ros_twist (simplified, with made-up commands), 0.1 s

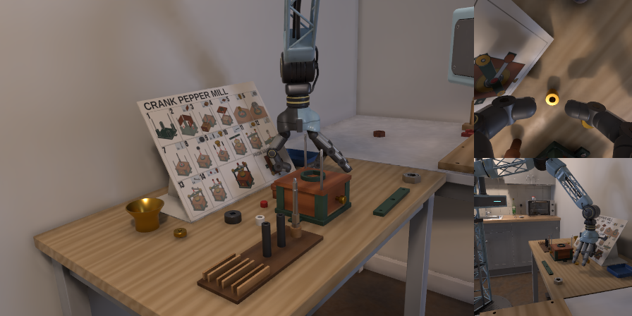R 775 309 855, 0 0 -100, -10 -99 0, 35, tips 0 -33 158, 30 125 156, 0 25 160, -30 124 157. Base. Camera -302 478 1212, 96 0 -28, -2 -100 -6

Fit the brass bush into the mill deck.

twist: {linear: {x: -0.002, y: 0.004, z: -0.037}, angular: {x: 0.00, y: 0.00, z: 0.00}}
gripper: {position: 0.025}
thumb: {thumb_x: 0.000, thumb_y: 0.000, thumb_z: 0.000}
index: {index_x: 0.000, index_y: 0.000, index_z: 0.000}
middle: {middle_x: 0.000, middle_y: -0.015, middle_z: 0.000}
ring: {ring_x: 0.000, ring_y: 0.000, ring_z: 0.000}
cmd_vel: {linear: {x: 0.000, y: 0.000}, angular: {z: 0.00}}
